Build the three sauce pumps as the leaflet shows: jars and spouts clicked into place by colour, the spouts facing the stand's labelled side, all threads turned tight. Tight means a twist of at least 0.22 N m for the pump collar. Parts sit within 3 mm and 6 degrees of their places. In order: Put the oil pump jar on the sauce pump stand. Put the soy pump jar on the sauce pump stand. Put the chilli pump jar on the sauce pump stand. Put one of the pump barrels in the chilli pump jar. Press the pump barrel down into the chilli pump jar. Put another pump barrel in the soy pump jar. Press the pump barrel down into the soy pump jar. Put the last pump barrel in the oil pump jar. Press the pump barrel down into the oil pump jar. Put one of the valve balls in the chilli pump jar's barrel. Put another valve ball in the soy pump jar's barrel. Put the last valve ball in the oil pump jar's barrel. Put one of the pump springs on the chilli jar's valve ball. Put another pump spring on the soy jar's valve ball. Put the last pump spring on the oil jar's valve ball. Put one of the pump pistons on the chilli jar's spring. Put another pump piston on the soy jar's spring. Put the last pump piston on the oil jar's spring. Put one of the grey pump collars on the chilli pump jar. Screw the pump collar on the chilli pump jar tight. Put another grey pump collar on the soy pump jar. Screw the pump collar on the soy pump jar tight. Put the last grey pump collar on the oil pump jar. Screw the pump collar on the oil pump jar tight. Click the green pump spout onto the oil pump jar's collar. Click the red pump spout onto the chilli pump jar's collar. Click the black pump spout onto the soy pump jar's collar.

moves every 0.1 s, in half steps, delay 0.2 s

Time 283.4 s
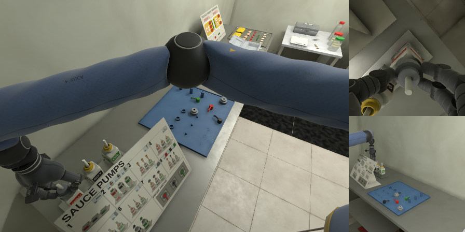C548 R408646299499600500400499496038t500470676i515531678m485530678e510547335

R503496495500564500500e496482485
R502496497500538500500
R504496498
hold
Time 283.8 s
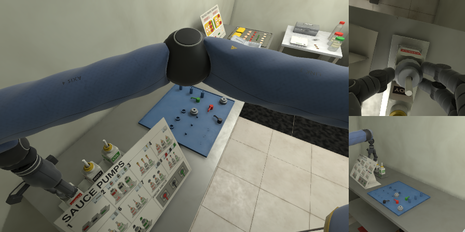C548 R408646299499600500409499542038t500470676i515531678m485530678e510544334

hold
Rt500507499i500494499m500494499
Rt500501500i500499500m500499500e495492487
Rt500499500i500501500m500501500
Rt500498500i500502500m500502500
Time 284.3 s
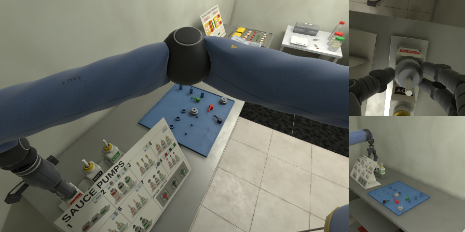C548 R408646299499600500410499543039t500470677i515532678m485530678e510543334

R501498498500500500500t500496500i500503500m500503500
Rt500494500i500505500m500505500
Ri500505500
Rt500496500i500502500
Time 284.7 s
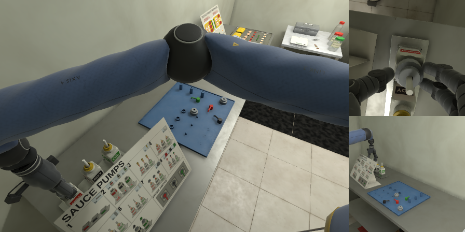C548 R408646299499600500410499543045t500466677i515535678m485534678e510542333

Ri500499500
hold
R502496497500490500500
R501496498501468498500
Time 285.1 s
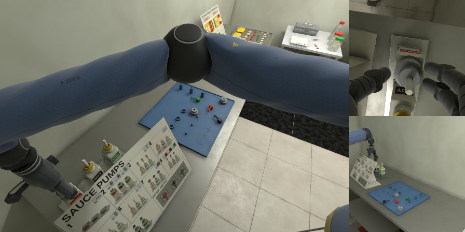C548 R408646299499600500410499543053t500461677i515537678m485537678e510542333

R501496498500440497500e493488478
R501496498500416497500
R502498501500402500500
R502498501500394500500e497474483
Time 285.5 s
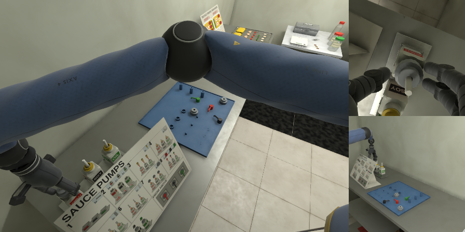C548 R408646299500600500400500505053t500461677i515537678m485537678e509539332

R502498501500390500500
R501496498498390499500e496468475
R500498500498390499500
R500496500500388500500
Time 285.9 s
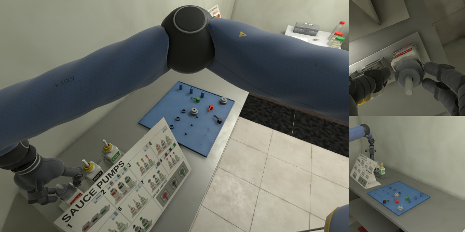C548 R407646300500600500425500434053t500461677i515537678m485537678e510532330

R500498500500386500500e498464472
R498498499500386500500
R500496497500386500500
R501498496500384500500
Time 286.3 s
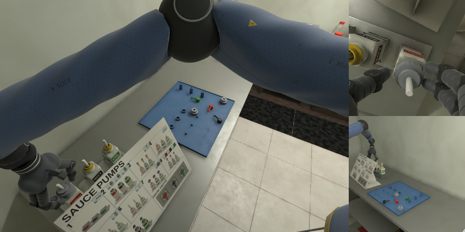C548 R407646300500600500497500400053t500461677i515537678m485537678e510523325

R498498499500384500500
R498498499500384500500e499468460
R501498496500384500500
R501496496500386500500
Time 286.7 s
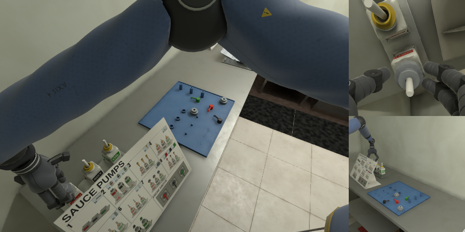C548 R406646300500600500573500431053t500461677i515537678m485537678e510515318

R501496496497386500500
R500496497497390500500
R502496497500396500500e497496483
R503498495500400500500e495510497
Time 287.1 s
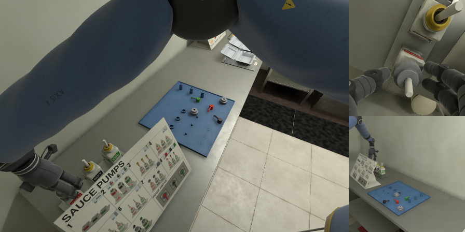C548 R406646299500600500600500507053t500461677i515537678m485537678e511508311

R502498497500400500500e496512502
R502498497500400500500e497510498
R504496498500400500500e496510499
R504496498498400499500e497510500
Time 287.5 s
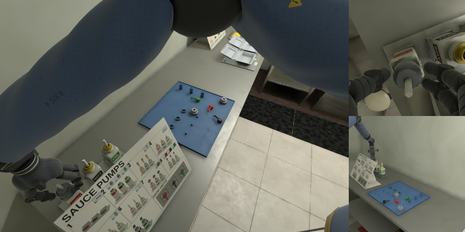C548 R407646299500600500570500572053t500461677i515537678m485537678e511507310

R504496498498400499500e496510499
R504498498500400500500e495510497
R504498498500414500500e496512499
R501498498500434500500e497512500
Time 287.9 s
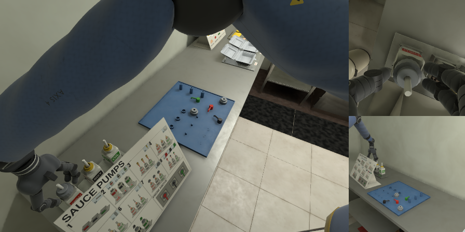C548 R407646298500600500505500600053t500461677i515537678m485537678e511507310

R501496498500460500500
hold
R501498498500496500500
R501498498
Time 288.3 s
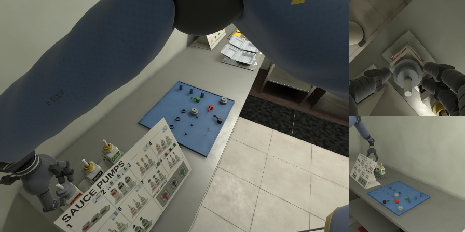C548 R407646298500600500472500596053t500461677i515537678m485537678e511507310

hold
Rt500502500i500498500m500498500
Rt500506500i500495500m500494500
Ri500495500
Rt500506500i500495500m500494500
Rt500506500i500495500m500494500
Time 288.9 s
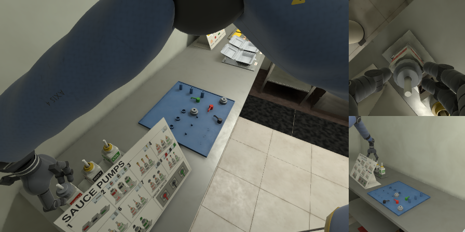C548 R407646298500600500472500596046t500465677i515534678m485534678e511507310

Rt500501500i500495500m500494500
Rt500503499i500499499m500498499
Rt500508497i500496498m500495498
Rt500513496i500493498m500493497
Rt500514496i500491498m500491497
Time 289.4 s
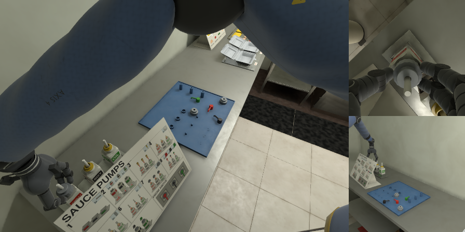C548 R407646298500600500472500596040t500468677i515531678m485530678e511507310

R503496500500502500500t500513497
R501496498500518500500e494528518
R501496498500544500500
R500496500500574500500i500491498m500490498
R501496498502598501500
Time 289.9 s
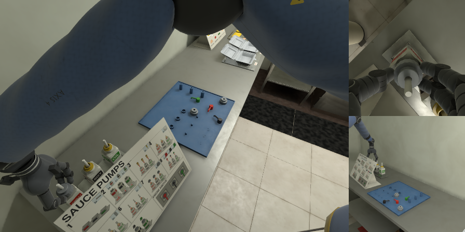C548 R407646298500600500481500598038t500469677i515531678m485530678e511509314

R500496500502612501500
R500496500500616500500
R500496500500616500500
R500496500501616498500
